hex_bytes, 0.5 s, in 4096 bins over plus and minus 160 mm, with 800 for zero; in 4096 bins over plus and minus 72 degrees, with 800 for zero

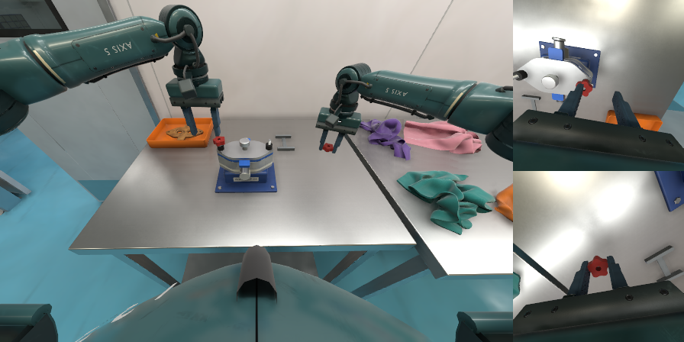R 237 343 458, 0 100 0, -92 0 39, 31. L -135 242 399, 0 100 0, -100 0 7, 53. Base. Head 0 45. Camera 436, 0 70 71, 100 0 0

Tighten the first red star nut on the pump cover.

AE6C564DA7F87FC761FFF9E8CCF6C57FE8035E973E800800800800800
